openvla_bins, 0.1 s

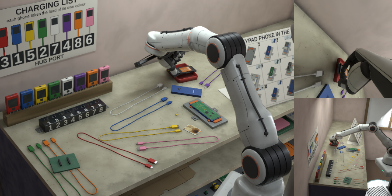R 124 -113 2115, 47 65 60, -12 -62 77, 0, tips 25 54 155, 27 75 157, 9 62 98, -14 58 87, -31 57 78. Camera 1139, 8 -82 -57

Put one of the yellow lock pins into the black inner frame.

128 129 129 128 128 128 0 128 128 128 128 128 128 128 128 128 128 128 128 128 128 128
